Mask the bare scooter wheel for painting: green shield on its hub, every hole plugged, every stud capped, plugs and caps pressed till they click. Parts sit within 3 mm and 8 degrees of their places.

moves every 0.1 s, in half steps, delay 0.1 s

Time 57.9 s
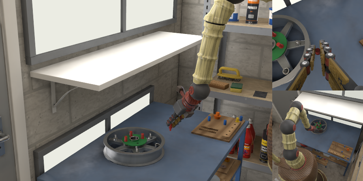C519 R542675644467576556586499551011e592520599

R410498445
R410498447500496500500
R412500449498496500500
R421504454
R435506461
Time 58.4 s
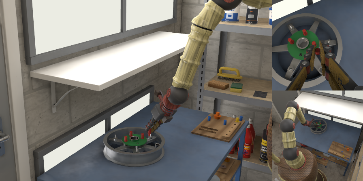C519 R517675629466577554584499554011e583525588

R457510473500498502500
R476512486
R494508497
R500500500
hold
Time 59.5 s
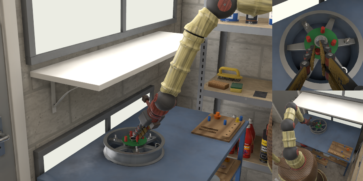C519 R506679623465576554584500555011e578531584

R504496502
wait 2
R504502502
R506508503
R506512503
R504512502
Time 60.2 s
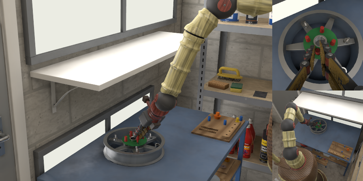C519 R507680623465576554584500555011e578532584

R504514500
R504516500
R506520501
R510524501
R514528498
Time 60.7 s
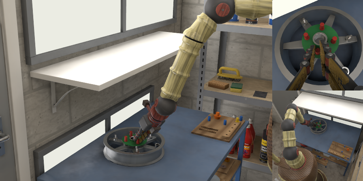C519 R507684623464576554584500555011e577536584

R516536498
R516536498
R516536500
hold
hold
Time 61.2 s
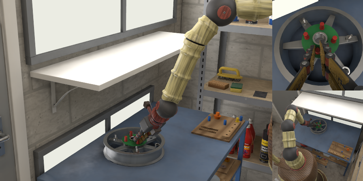C519 R507685623463575556584500555011e577538583

R510524501
R506510503
R504500504
R504492504
R504490504
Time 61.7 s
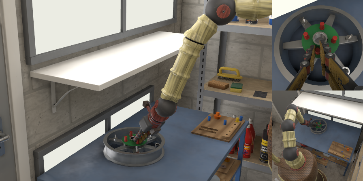C519 R507685623465576554584500555011e577536584

hold
R504492502
hold
hold
R502500502
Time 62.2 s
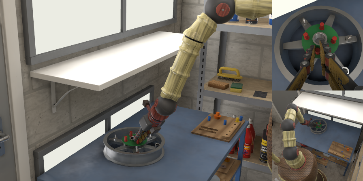C519 R507684623465576554584500555011e577536584

R502502502500500500510
R502502502500500500509
R504498502
hold
hold
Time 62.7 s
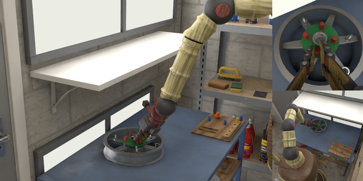C519 R507685623465577554584500555013e577536584

hold
hold
hold
R502496502
R502484502
R502472502
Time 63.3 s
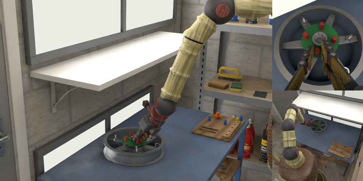C519 R507685623465577554584500555020e577536584

R502464500
R502466500
R486476500
R470488499
R476500499
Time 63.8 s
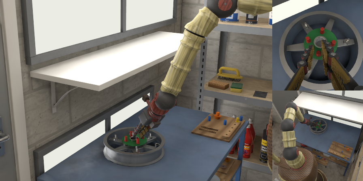C519 R505678623465576554584500555021e578531584

R492506501
R508516499
R516528498
R518542498
R520550498
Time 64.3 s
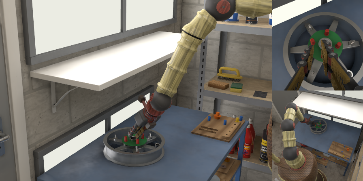C519 R502679623464576555584500555020e577533584

R518552496
R518554496
R517554494
hold
hold
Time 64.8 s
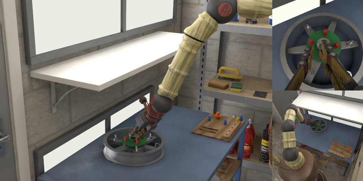C519 R503680624465574557584499554020e576536583

hold
R507530491
R501510492
R497494492
R498484496
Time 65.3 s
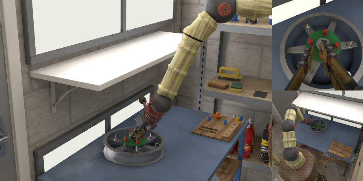C519 R503680624465575556584497555020e576535583

R511474505
R529466523496502504513
R553468545
R575480564500502500500
R582490574500504500500
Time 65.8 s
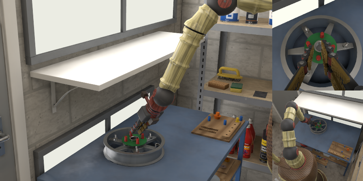C519 R507675627465576554584500554021e580527587

R583496576500506500500
R584500573502506500500
R584498573502506500500
R586500573502508500500
R587500575502510502500
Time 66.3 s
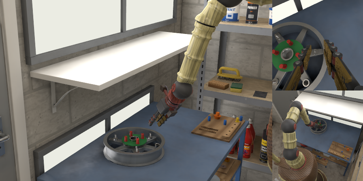C519 R529674647467576556586500551034e589522600

R589502575502510500500
R585502575500508500500
R585502575500510500500
R587504575502512500500
R585504575502512500500
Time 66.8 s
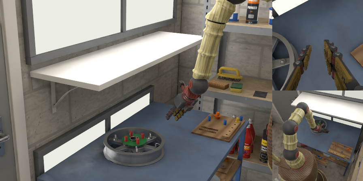C519 R553675668471576559590501543034e600521617

R586504573502512500500
R584504573502512500500
R584504573502512500500
R584506573502514500500
R586506573502514500500
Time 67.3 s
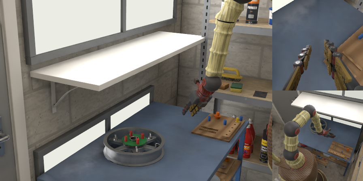C519 R573677686477575562594500535034e609522629

R586506573502514500500
R586508571502514500500
R584508571502514500500
R584508571502512500500
R582510572502512500500
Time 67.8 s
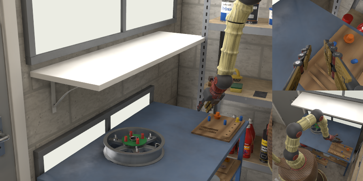C519 R595680705484575564597501523034e622525643

R582512568502514498500
R573512560502512498500
R562512550500510500500
R544512535502506500500
R528512521502504500500
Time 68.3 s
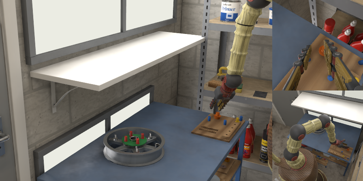C519 R615684723491575566599500513034e634530655

R515508506
hold
R502496496
Re479494526
hold
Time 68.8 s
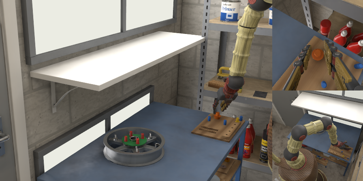C519 R618686726492574566599500511034e636532658

Re481500524
hold
hold
R500506498
R498516500500502500500
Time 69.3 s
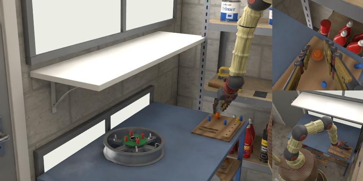C519 R618687726492574566599500511034e636533659

R498522500
R500520500
R502514498
R502506498
hold
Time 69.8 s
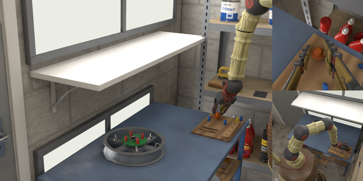C519 R618692727493574566599500510034e634537660

R502498496
R502498498500500500477
R500498498
hold
hold
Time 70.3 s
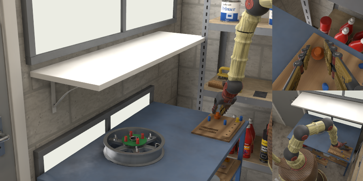C519 R618692727493575566599500510034e634538660

Re488502523
Re488502523
hold
hold
hold
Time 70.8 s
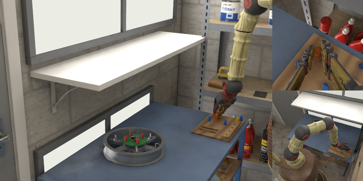C519 R618692727493574566599500510019e633538662

hold
hold
hold
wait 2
R497480492500498500500
R486460483
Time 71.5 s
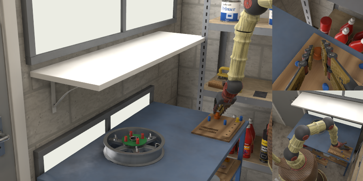C519 R618691726493575566599500511018e633537661

R462446468500494500500
R440448450500492500500
R427454438502488500500
R420462432500488500500
R418470432500488500500
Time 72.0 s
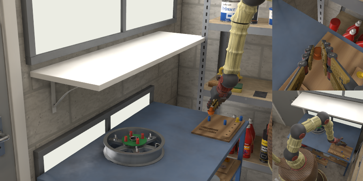C519 R602680713488574566598500519018e624525650

R416472433500486500500
R418478430500486500500
R416478431500486502500
R418480428498486502500
R418482428498486500500
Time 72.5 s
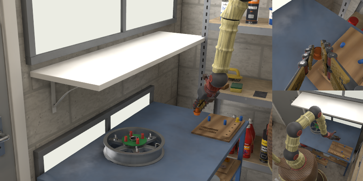C519 R580674695480574564595500530018e612520636

R416484431500486500500
R414484431500486502500
R416486429498488502500
R418486428498488500500
R416488431500488500500
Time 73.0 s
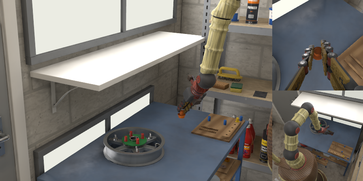C519 R560671679474574561592500540018e604518624

R416490431500488500500
R418492430500490502500
R418492430498490502500
R418492430498490502500
R418494432498490500500
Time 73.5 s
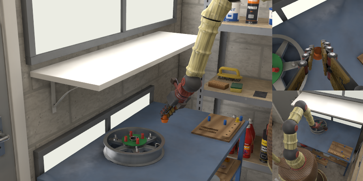C519 R535670658468574559587500549018e592519607

R418496432500492500500
R418498432500492500500
R418500432498492502500
R420504434498494502500
R429508441
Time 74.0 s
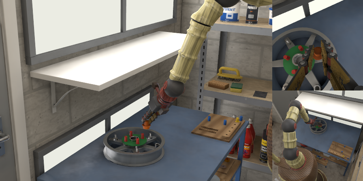C519 R514670642464574556584500554018e585523597

R442512450500496500500
R462516468
R482518484
R495510494498498502500
hold
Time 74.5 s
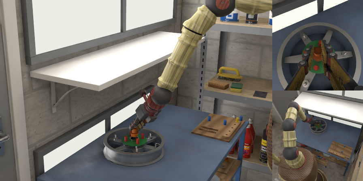C519 R502675632464574556583499555018e579530589

hold
hold
R504504504
R503510506
R503512506
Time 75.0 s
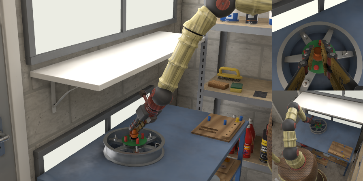C519 R503676632463575555583500556018e579531589

R502510504
R504514502
R506516501
R508522499
R510526499
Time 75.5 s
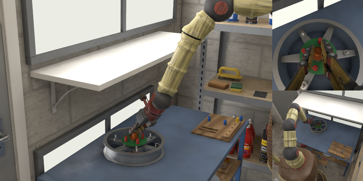C519 R503681633463574556583500556018e578536590

R514530498
R516538498
R516542498
R516538498
hold
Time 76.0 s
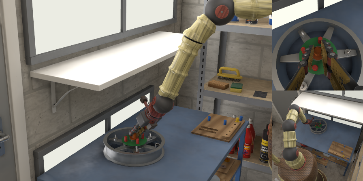C519 R503682633462572557583500556018e577538589

hold
R512524501
R508512501
R504502504
R502492504
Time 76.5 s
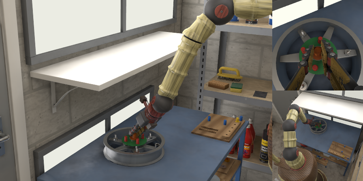C519 R503682633463573557583499556018e577538589

R502490504
hold
R502490502
hold
R502490502500500502510
R502490502500500502509
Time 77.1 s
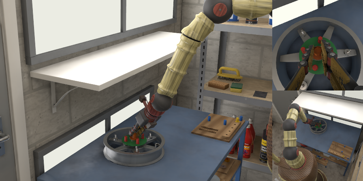C519 R503682633463575555583499556018e577536590

hold
hold
hold
hold
hold
hold
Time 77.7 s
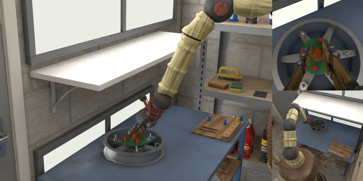C519 R503681633463574555583500556027e578536590

hold
hold
hold
R515482506
R530468515
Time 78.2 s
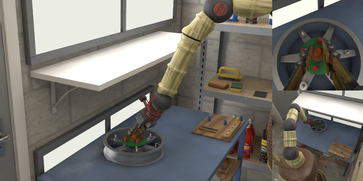C519 R503681633463574555583500556027e578535590

R556466530500502500500
R585474545500504500500
R598484554500504500500
R601490555500506500500
R600496553500506498500
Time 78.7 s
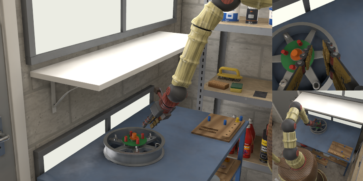C519 R524675644464574556584500554027e587525598

R598496554500506498500
R600498553500508500500
R603498555500510500500
R603500555500510498500
R601500555500510498500
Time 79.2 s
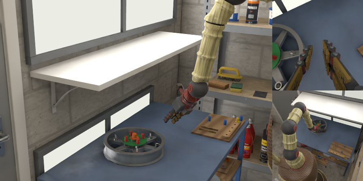C519 R550675658468575558588500548027e597521609

R600502553500512500500
R600502553500512500500
R602504553500514498500
R601502555500514500500
R601504555500514500500
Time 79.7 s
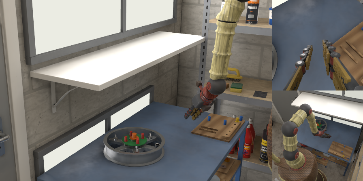C519 R573676671474576560592500539027e606520619

R602504553502516498500
R602506553502518498500
R600506552500518500500
R600508552500518500500
R600506553500518498500
